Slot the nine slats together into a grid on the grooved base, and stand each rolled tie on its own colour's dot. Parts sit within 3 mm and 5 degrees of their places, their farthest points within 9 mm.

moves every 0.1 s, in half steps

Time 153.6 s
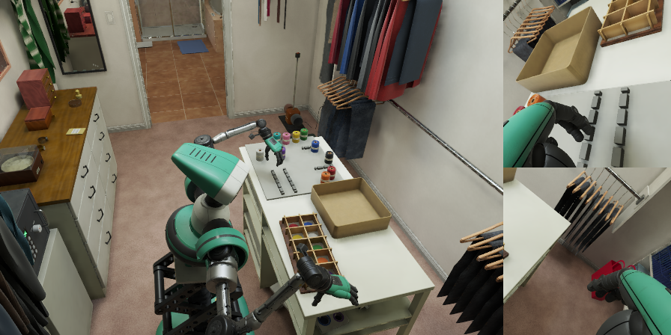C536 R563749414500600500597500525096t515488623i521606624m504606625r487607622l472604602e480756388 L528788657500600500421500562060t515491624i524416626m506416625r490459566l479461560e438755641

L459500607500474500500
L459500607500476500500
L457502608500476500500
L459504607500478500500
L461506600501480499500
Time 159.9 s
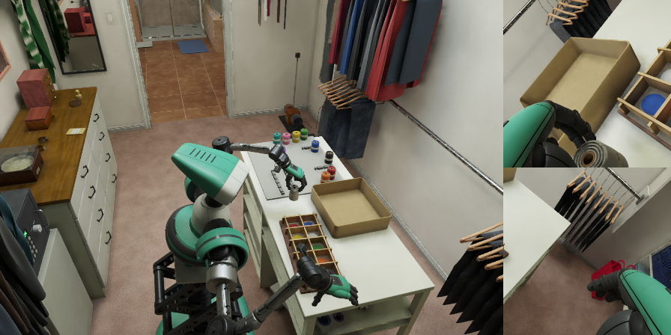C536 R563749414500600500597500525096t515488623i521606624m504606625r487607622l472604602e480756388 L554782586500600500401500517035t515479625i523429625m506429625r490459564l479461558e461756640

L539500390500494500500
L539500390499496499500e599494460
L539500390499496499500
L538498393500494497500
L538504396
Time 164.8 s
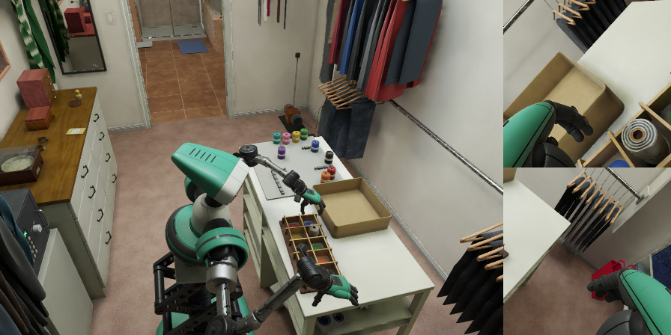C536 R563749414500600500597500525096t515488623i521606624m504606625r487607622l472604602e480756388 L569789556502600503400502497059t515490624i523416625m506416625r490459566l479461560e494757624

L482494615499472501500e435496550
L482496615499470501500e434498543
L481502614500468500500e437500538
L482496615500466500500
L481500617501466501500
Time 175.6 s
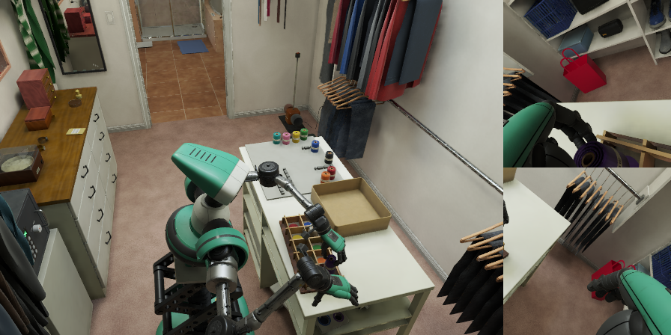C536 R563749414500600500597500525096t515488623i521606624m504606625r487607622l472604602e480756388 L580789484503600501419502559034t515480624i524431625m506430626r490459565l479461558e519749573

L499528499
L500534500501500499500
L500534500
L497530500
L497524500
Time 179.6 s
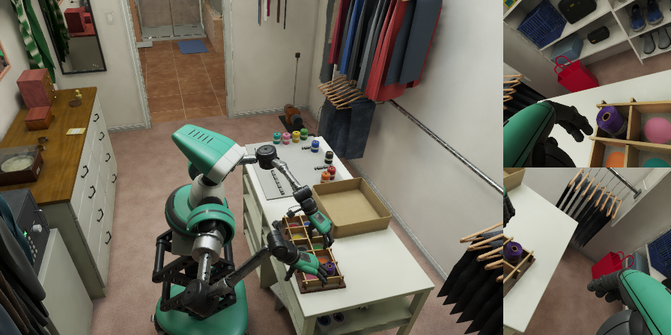C536 R542749438500600500599500512096t515488623i521606624m504606625r487607622l472604602e458756419 L568782505504600501428502569059t515490624i524416625m506416625r490459566l479461559e518742598

B501568467
B501566469
B501560471
B500553475
B500544479
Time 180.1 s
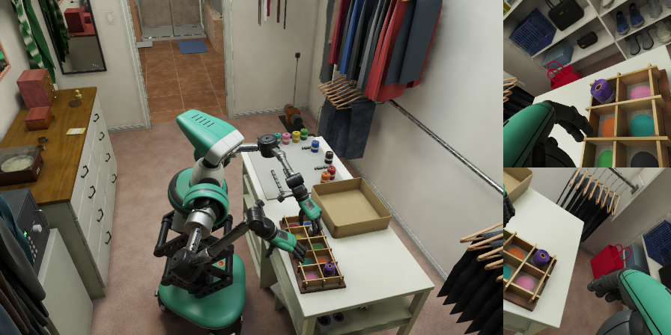C536 R528749459500600500600500502096t515488623i521606624m504606625r487607622l472604602e441756450 L560782523504600501435502576059t515490624i524416625m506416625r490459566l479461559e521742621

B500533484
B500522489
hold
hold
hold
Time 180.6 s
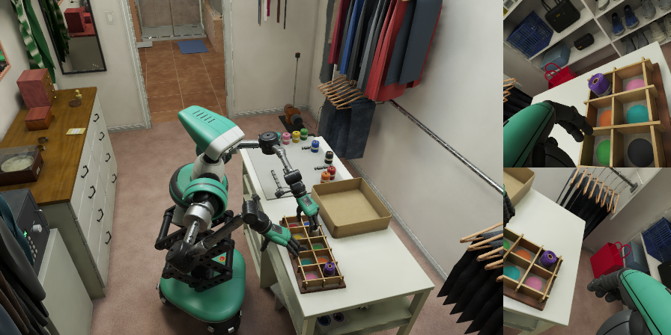C536 R524749464500600500600500499096t515488623i521606624m504606625r487607622l472604602e437756460 L559782527504600501437502578059t515490624i524416625m506416625r490459566l479461559e522742628

hold
hold
hold
hold
hold
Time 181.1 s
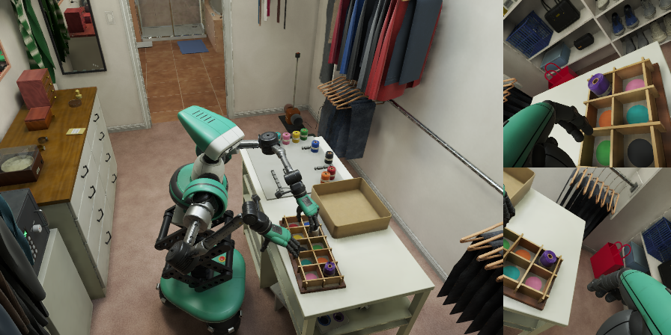C536 R524749464500600500600500499096t515488623i521606624m504606625r487607622l472604602e437756460 L559782527504600501437502578059t515490624i524416625m506416625r490459566l479461559e522742628

hold
hold
hold
L500498518500496500500
L502500538500492500500
L505500568500486500500
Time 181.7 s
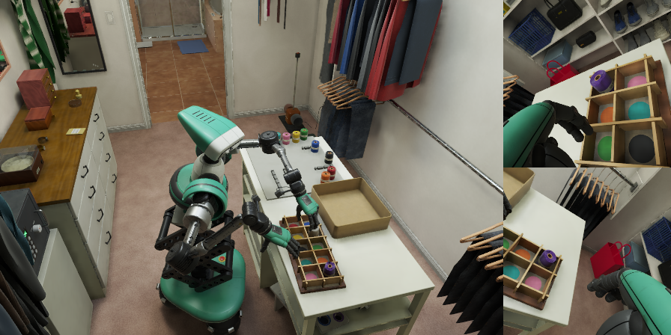C536 R524749464500600500600500499096t515488623i521606624m504606625r487607622l472604602e437756460 L559782530504600501435502576059t515490624i524416625m506416625r490459566l479461559e522742632

L506498591500482500500
L507498607500478500500e499488595
L505500614500474503500e492484596
L506500615500470503500
L506498615501470501500
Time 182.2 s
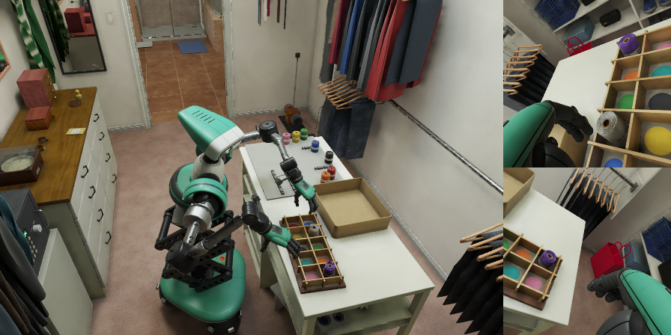C536 R524749464500600500600500499096t515488623i521606624m504606625r487607622l472604602e437756460 L560782556504600501421503561059t515490624i524416625m506416625r490459566l479461559e522740655

L508498617501468501500
L508500617501466501500
L508500617501464501500e467496578
L506498615501464501500e462494577
L508498614501464501500e461498570
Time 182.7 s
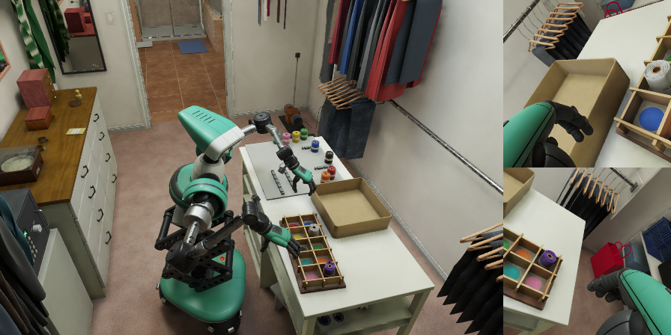C536 R524749464500600500600500499096t515488623i521606624m504606625r487607622l472604602e437756460 L562782586503600501406503535059t515490624i524416625m506416625r490459566l479461559e514740677

L509500615501462501500e458504567
L509498615501460501500e455504564
L506500615501460501500e454508560
L507502612501462501500e453508555
L508498611501462501500
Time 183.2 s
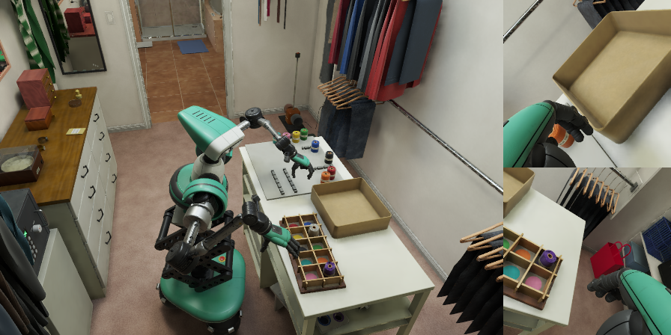C536 R524749464500600500600500499096t515488623i521606624m504606625r487607622l472604602e437756460 L564782616502600502400502501059t515490624i524416625m506416625r490459566l479461559e502742693

L508498611500460503500
L507498609500460500500
L507500609500460500500
L507500609501462501500e459504529
L508500611501462501500
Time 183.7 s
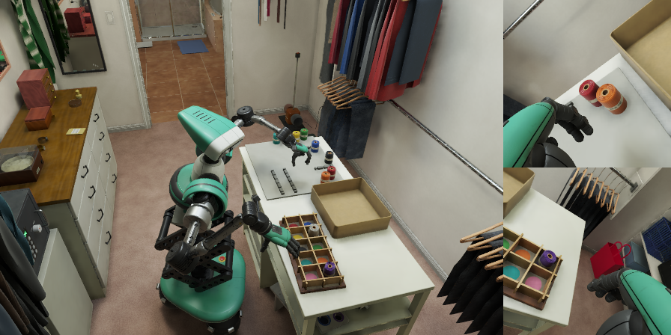C536 R524749464500600500600500499096t515488623i521606624m504606625r487607622l472604602e437756460 L566782644500600501406501466059t515490624i524416625m506416625r490459566l479461559e490745703

L507498609500460500500
L507502609500460500500
L508500611500462500500
L509500612500462500500
L508500614500462500500
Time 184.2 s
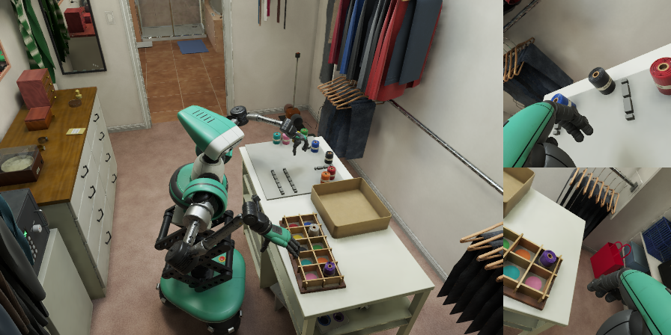C536 R524749464500600500600500499096t515488623i521606624m504606625r487607622l472604602e436755460 L568782673500600500423500436059t515490624i524416625m506416625r490459566l479461559e481748709

L506498615501462499500
L508498614501462499500
L507500612500462500500e490498507
L508500614500464500500
L506498615501466499500
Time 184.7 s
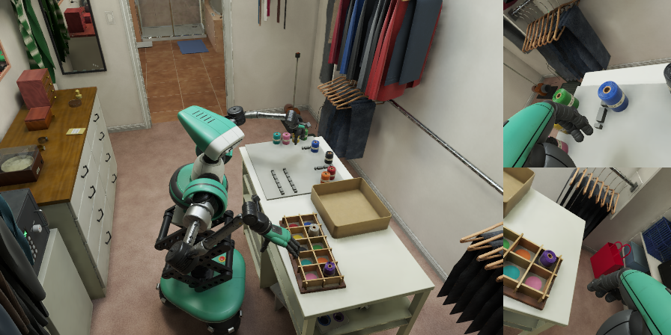C536 R524749464500600500600500499096t515488623i521606624m504606625r487607622l472604602e437756460 L570782703500600499449500414059t515490624i524416625m506416625r490459566l479461559e477749711

L506500615503466500500
L506504615501468499500
L508506614501470499500
L507510612501472499500e520496493
L508516608501474499500e528492489
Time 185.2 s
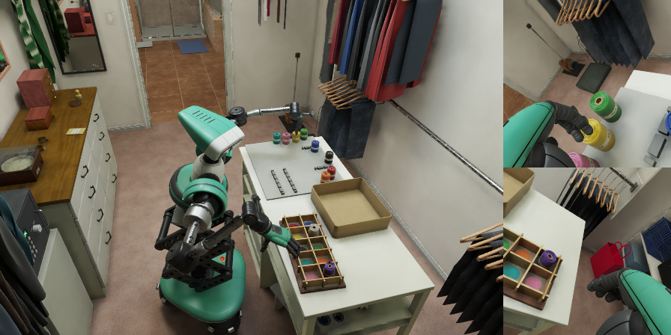C536 R524749464500600500600500499096t515488623i521606624m504606625r487607622l472604602e437756460 L572784733500600499475500403059t515490624i524416625m506416625r490459566l479461559e480749710

L507524595501478499500
L507532577501482499500
L504536547501488499500
L503534521501492499500
L503520506
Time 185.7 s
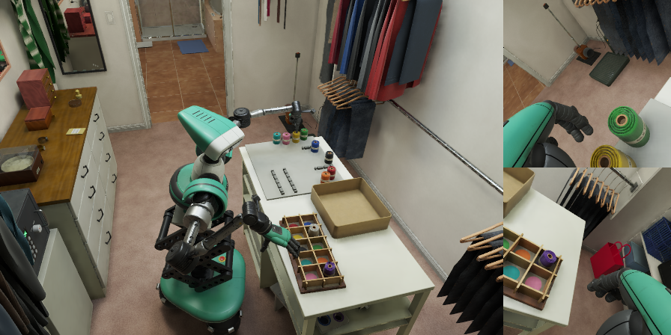C536 R524749464500600500600500499096t515488623i521606624m504606625r487607622l472604602e437756460 L573791750501600499489499401059t515490624i524416625m506416625r490459566l479461559e486750707

hold
hold
hold
L501508499
L501516499
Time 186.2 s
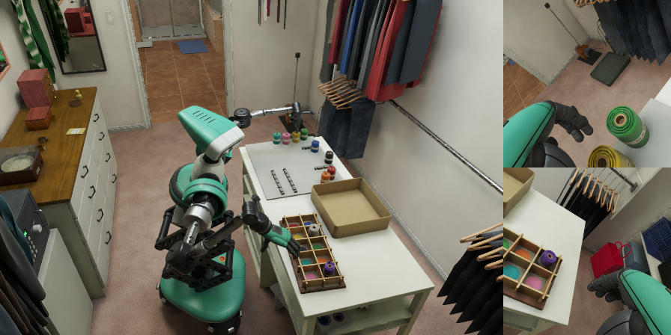C536 R524749464500600500600500499096t515488623i521606624m504606625r487607622l472604602e437756460 L573793750501600500490500401059t515490624i524416625m506416625r490459566l479461559e486750707

L500522497
L499526499
L499528501
L500528500
L500522500
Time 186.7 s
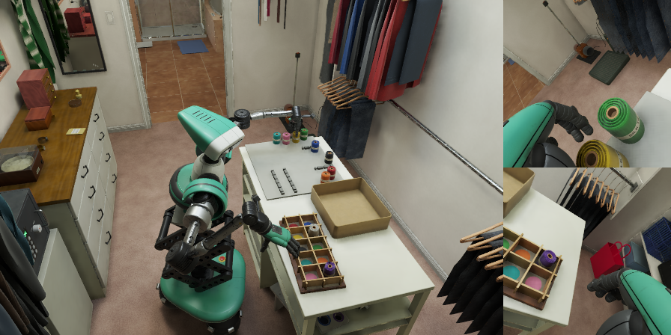C536 R524749464500600500600500499096t515488623i521606624m504606625r487607622l472604602e437756460 L573800750501600500490500401059t515490624i524416625m506416625r490459566l479461559e486752707

L500514500
hold
hold
hold
Lt500494500i500506500m500506500
Li500511500m500511500
